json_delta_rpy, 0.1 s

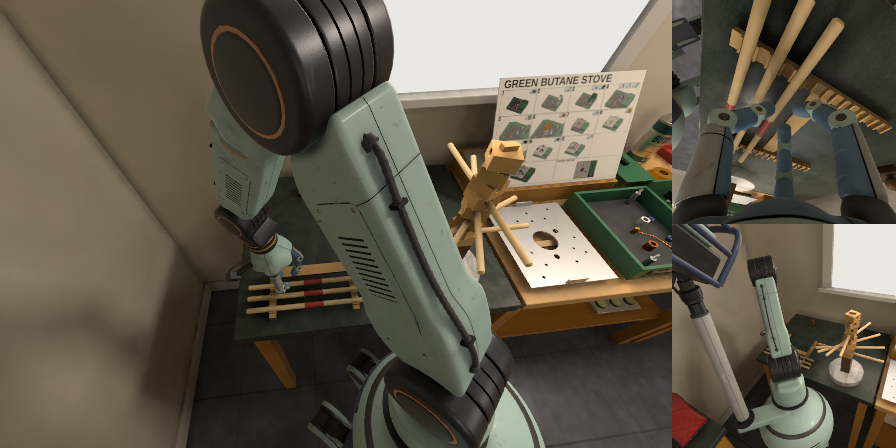R 330 -46 51, -12 -12 -99, 69 -72 0, 24, tips 0 -20 146, 17 10 146, -17 10 147. Base. Head -52 51. Camera 22 150 682, 39 -49 -78, -79 -62 0

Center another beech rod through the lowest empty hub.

{"arm": {"position": {"x": -0.1, "y": 0.0, "z": -5.1}}}
